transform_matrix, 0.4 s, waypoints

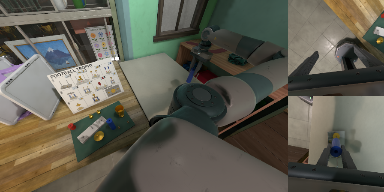R 142 -777 272, -1 0 -100, 89 -45 -1, 35. L 410 364 396, 0 0 -100, 37 -93 0, 128. Base. Head -55 50. Camera 96 -65 714, 37 -53 -76, -82 -57 0
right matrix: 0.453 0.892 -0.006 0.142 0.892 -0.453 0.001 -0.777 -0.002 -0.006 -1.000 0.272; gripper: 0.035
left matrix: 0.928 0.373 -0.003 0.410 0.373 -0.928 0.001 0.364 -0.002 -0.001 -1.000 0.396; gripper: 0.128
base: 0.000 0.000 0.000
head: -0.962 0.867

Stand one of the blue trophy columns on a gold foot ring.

right matrix: 0.453 0.892 -0.007 0.142 0.892 -0.453 0.000 -0.776 -0.004 -0.007 -1.000 0.217; gripper: 0.025
left matrix: 0.928 0.373 -0.002 0.410 0.373 -0.928 -0.001 0.365 -0.003 0.000 -1.000 0.395
